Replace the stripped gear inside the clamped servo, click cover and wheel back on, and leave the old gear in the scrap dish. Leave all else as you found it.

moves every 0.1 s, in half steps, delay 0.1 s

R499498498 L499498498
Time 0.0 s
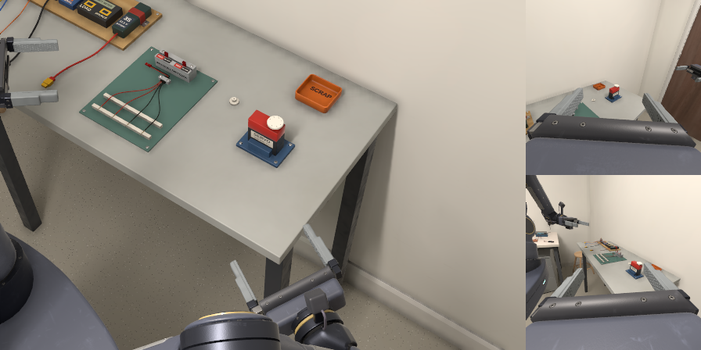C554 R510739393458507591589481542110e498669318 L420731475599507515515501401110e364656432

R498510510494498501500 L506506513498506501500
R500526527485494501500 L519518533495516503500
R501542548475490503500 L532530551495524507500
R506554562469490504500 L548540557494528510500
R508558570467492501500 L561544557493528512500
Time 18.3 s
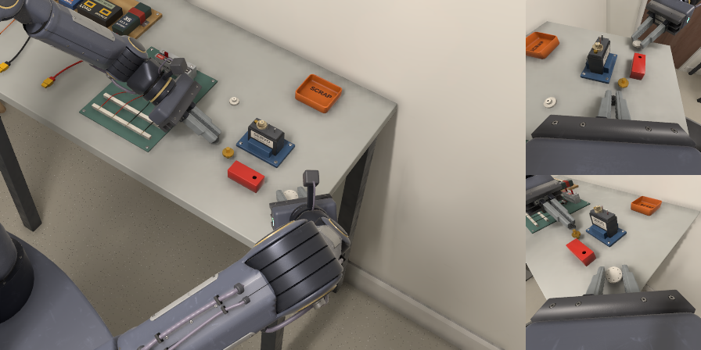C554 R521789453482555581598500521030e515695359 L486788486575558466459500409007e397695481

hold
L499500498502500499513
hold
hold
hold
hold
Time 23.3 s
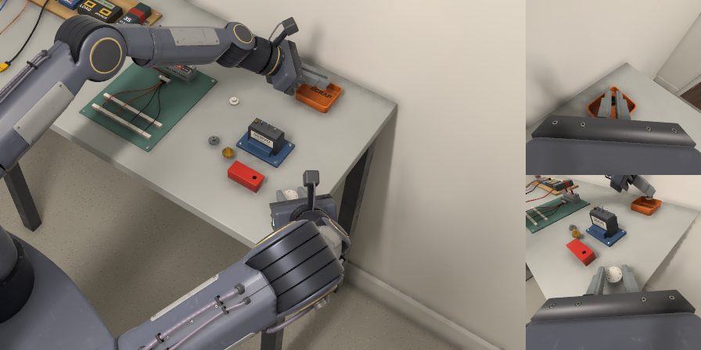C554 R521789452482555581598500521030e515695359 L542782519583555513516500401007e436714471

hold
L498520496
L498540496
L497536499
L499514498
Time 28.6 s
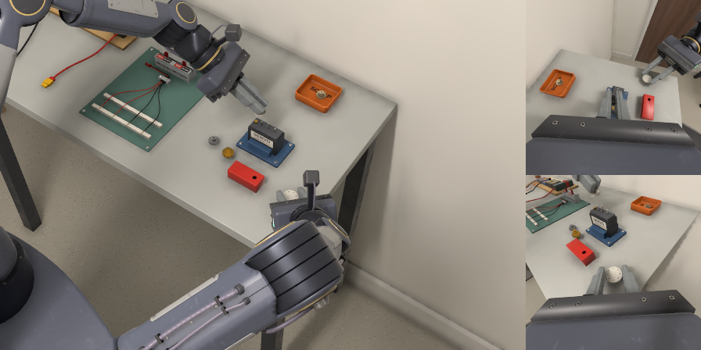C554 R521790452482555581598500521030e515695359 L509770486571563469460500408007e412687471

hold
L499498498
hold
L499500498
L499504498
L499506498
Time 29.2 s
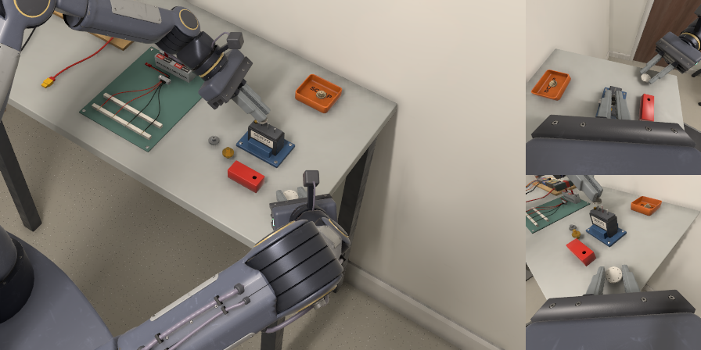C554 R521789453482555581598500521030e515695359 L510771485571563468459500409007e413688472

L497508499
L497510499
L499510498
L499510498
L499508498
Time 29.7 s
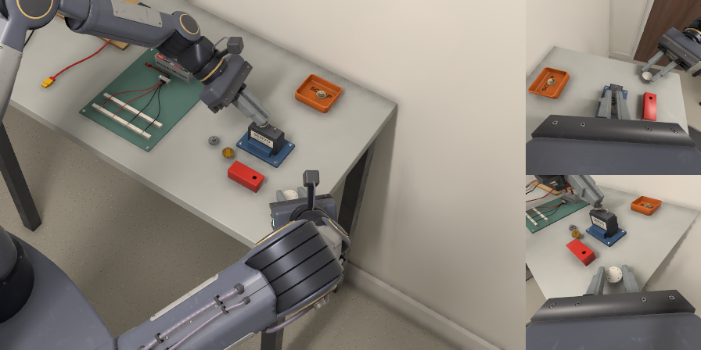C554 R521790453482555581598500521030e515695359 L510774485571563468459500409007e413690473

L499508498
hold
hold
L497500499500500500513
hold
hold
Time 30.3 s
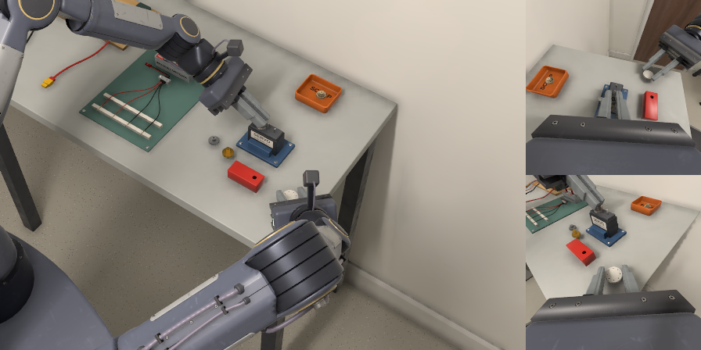C554 R521789452482555581598500521030e515695359 L510775485571563468459500409007e413691473

L499500498
hold
hold
L499494498
L499486498
L495476498500500500512
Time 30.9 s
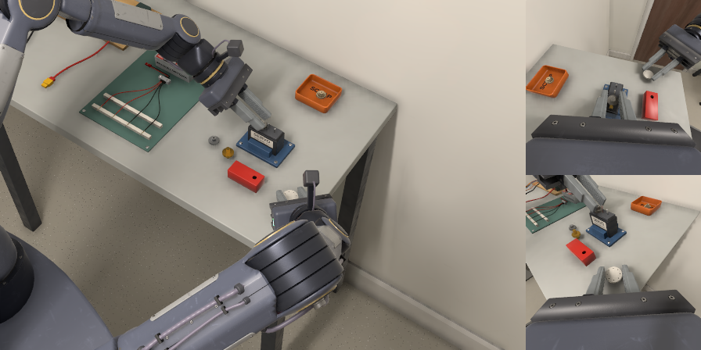C554 R521790453482555581598500521030e515695359 L510774485571563468459500409020e413690473

L472476498
L445480500501500497500
L421492503497500495500
L411504501497500495500
L422532500497500495500
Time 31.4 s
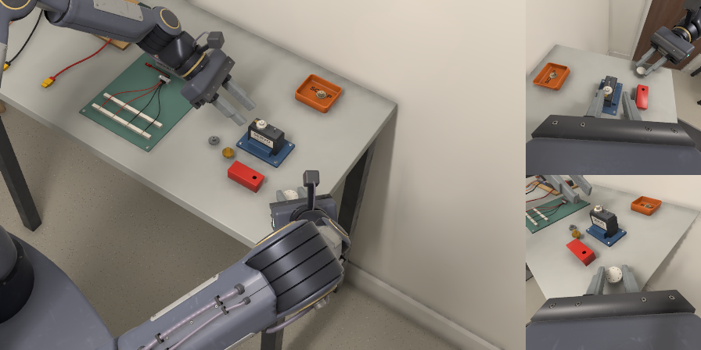C554 R521789453482555581598500521030e515695359 L494771486573561468460500408032e400685474

L442554500497500495500
L464558500
L486544498499502498500
L496522497
L499506498
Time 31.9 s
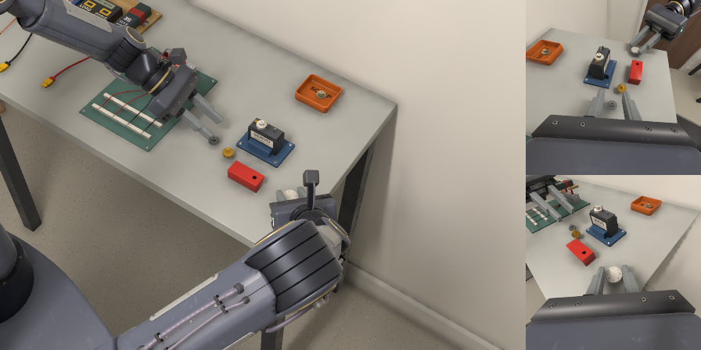C554 R521790453482555581598500521030e515695359 L486783486574558467459500409032e396692479

hold
hold
L499512498499500498490
L499524498
L499522498
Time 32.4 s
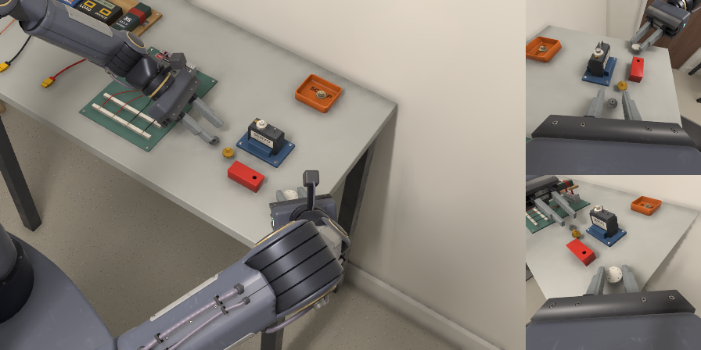C554 R521790453482555581598500521030e515695359 L486787486575557466459500409032e396694481

L501512497
hold
L499500498
L499498498500498500478
hold
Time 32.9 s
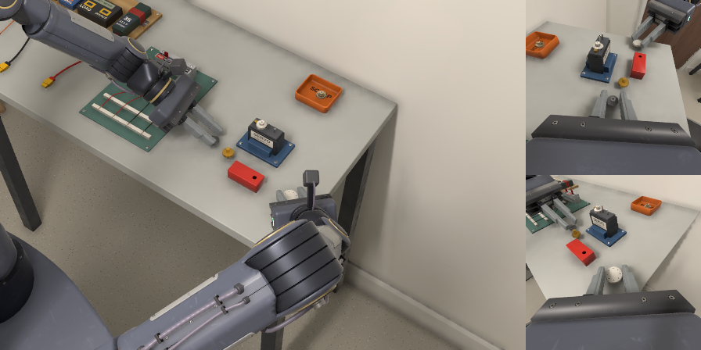C554 R521789453482555581598500521030e515695359 L486788486575557467460500409008e396696482

L499498498
hold
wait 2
L499472498
L499442498
L507418496
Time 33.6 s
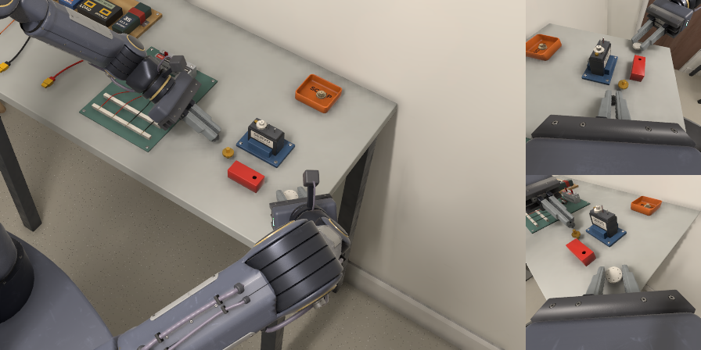C554 R521790453482555581598500521030e515695359 L486783486575557467460500408007e395691479

L522410496
L550426493
L578450491
L597476488
L593494490
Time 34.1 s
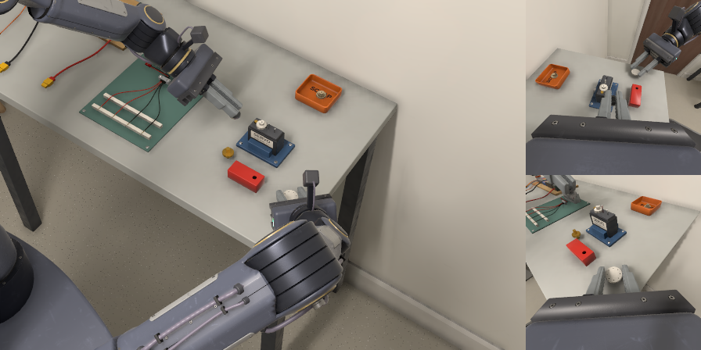C554 R521790453482555581598500521030e515695359 L502766484575558467460500409007e404685473

L571508490502500499500
L542516495
L517512498
hold
L499496498500500500500
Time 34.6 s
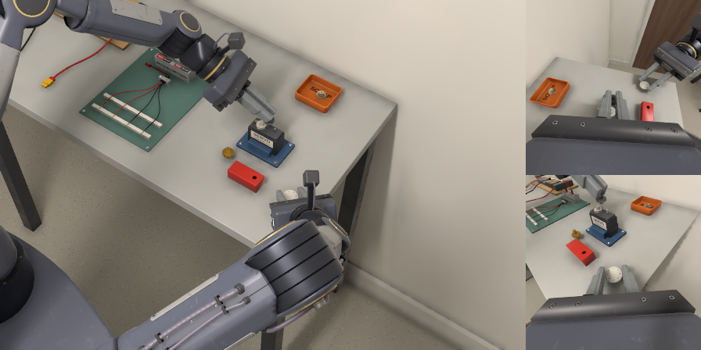C554 R521789453482555581598500521030e515695359 L513769483575558467460500409007e412690473

hold
hold
L497500499
L496502497
L498504496
L499506498
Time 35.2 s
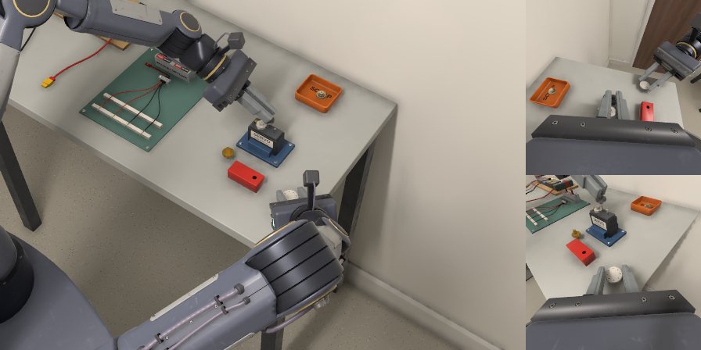C554 R521789453482555581598500521030e515695359 L513769483575558467460500409007e412690473

L499508498
L499510498
L499510498
L497508499
L497508499
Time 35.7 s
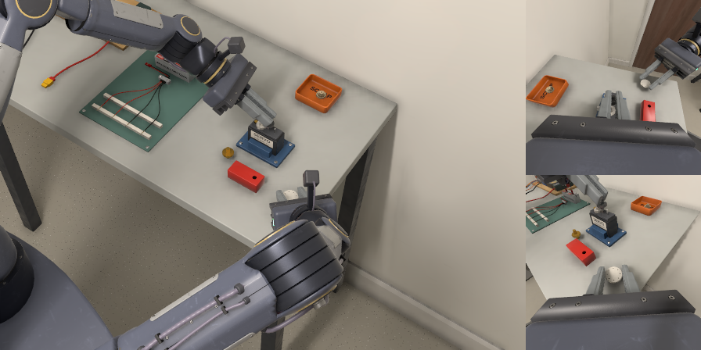C554 R521790453482555581598500521030e515695359 L513772483575558467459500409007e412691474

L499508498
L499508498
hold
hold
L499500498500500500513
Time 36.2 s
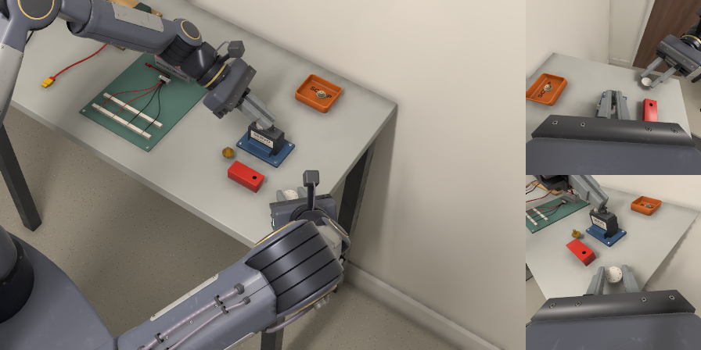C554 R521789453482555581598500521030e515695359 L513774483575557467460500409007e413693475

hold
hold
hold
L496496497
L484482495
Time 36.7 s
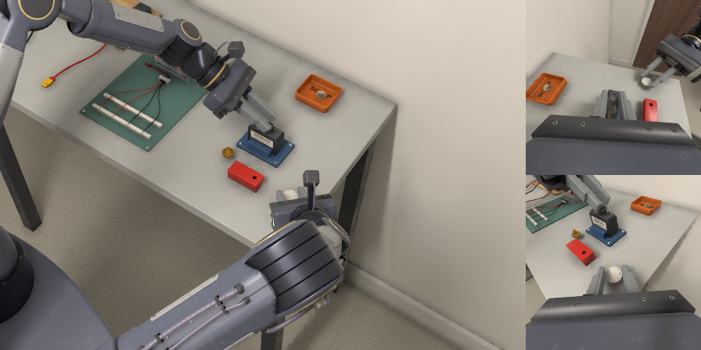C554 R521790453482555581598500521030e515695359 L512774483575558467460500409020e413693475

L469472491500500500512
L444480481
L422500473e440476505
L423528475e445498516
L441552480
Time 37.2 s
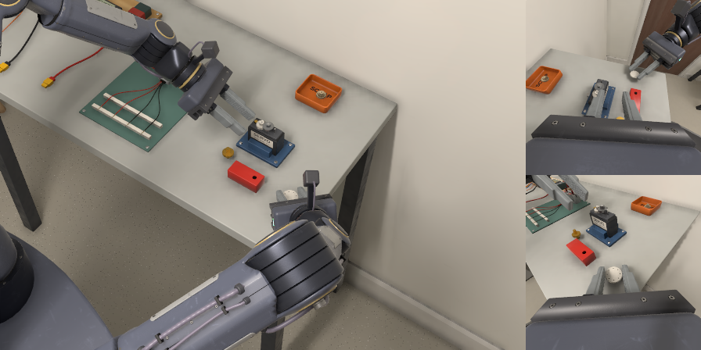C554 R521789452482555581598500521030e515695359 L496775478575558467460500408032e400686475

L470552488
L488540495
L496524495
hold
hold
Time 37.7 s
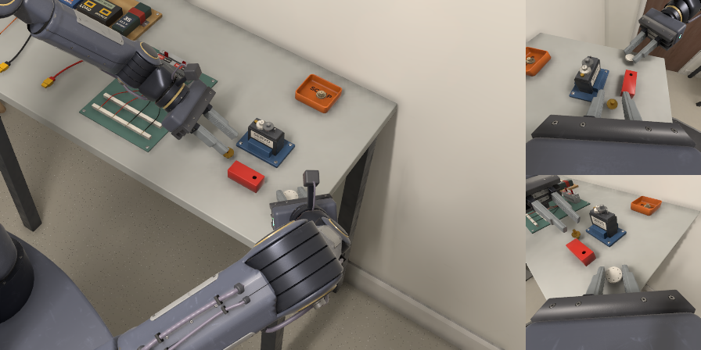C554 R521789453482555581598500521030e515695359 L493783477575557467459500409032e398692479

hold
L500510500500500500490
L500520500
L499518498
L499510498
L499506498
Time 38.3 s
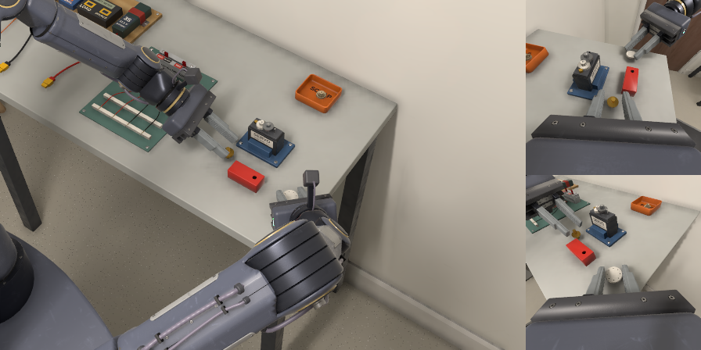C554 R521790453482555581598500521030e515695359 L493786477575557467459500409026e399695481

hold
hold
L499496498500500500478
hold
L499498498
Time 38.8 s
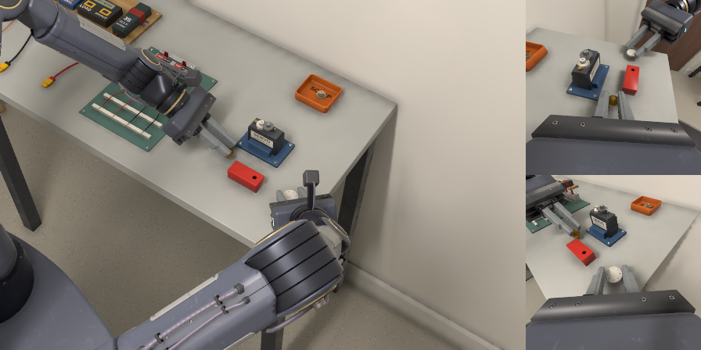C554 R521789453482555581598500521030e515695359 L493787477575557467460500409007e399695481

hold
hold
hold
L499474498
L499446498
L504422498
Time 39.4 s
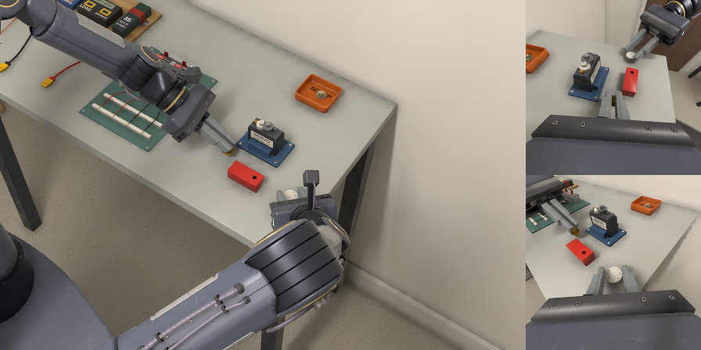C554 R521790453482555581598500521030e515695359 L493781477575558467460500409006e398691478

L513412500
L541424507
L568446511
L587472513
L587492513502500499500
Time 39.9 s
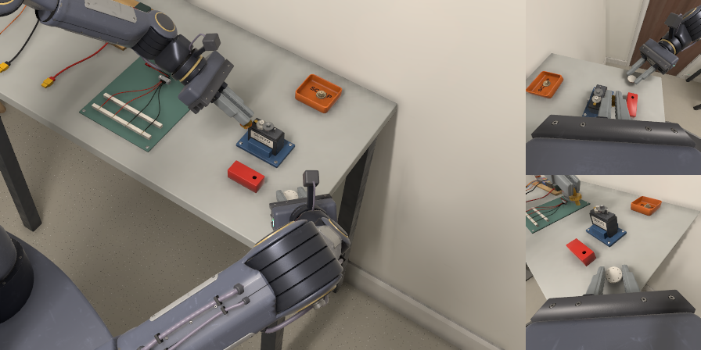C554 R521790453482555581598500521030e515695359 L509765480574558466459499409006e406684472

L562512508
L531520505
L510516502
hold
hold
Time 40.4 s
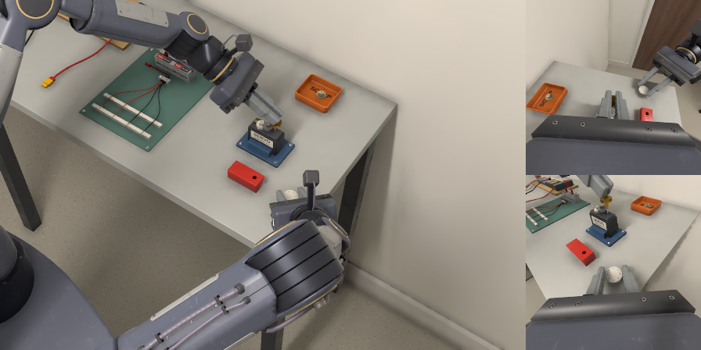C554 R521789453482555581598500521030e515695359 L516768481575558467459500409006e414690472

hold
hold
L498502501
L498504501
L499508498
L498508496
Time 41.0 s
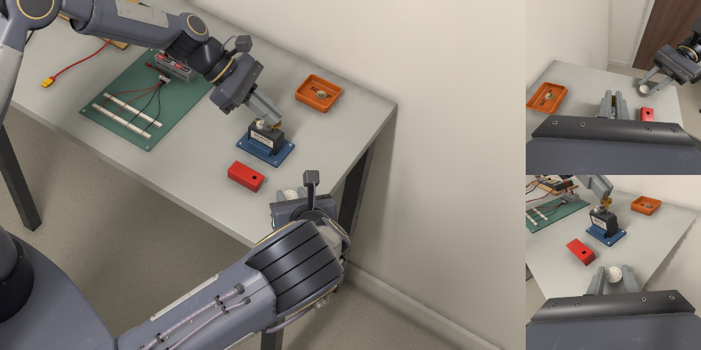C554 R521789453482555581598500521030e515695359 L516769481575558467459500409006e414690473

L499508498
L499510498
L499508498
L499506498
hold
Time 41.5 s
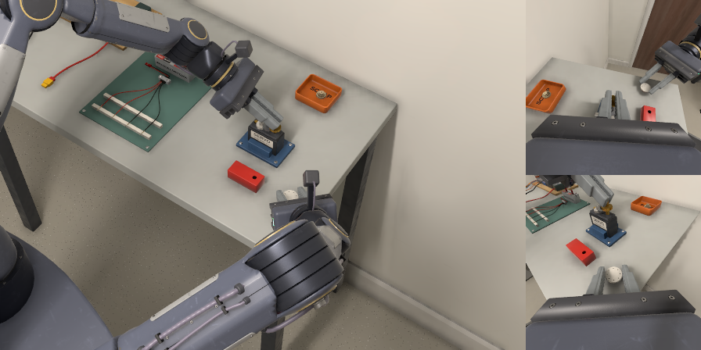C554 R521790453482555581598500521030e515695359 L516772481575558467459500409006e414692474

L499500498
hold
hold
L499498498500500500514
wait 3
L496496497
